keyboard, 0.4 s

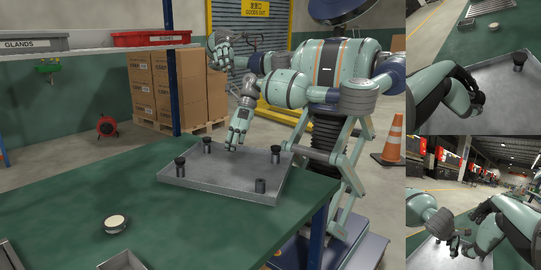R 94 119 1025, 19 86 -48, -40 -38 -83, 56, tips 15 11 124, 24 82 125, 6 83 125, -10 40 66. L 84 354 887, -19 96 20, 27 -15 95, 29, tips 15 -24 124, 24 -68 125, 6 -67 125, -10 -41 60. Camera 459, -1 33 94, 100 4 0

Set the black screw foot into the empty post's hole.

R> d12 r6 s25 k8 q6 l1 L> d23 r43 s9 i12 j11 x15 ring 0 -1 -2
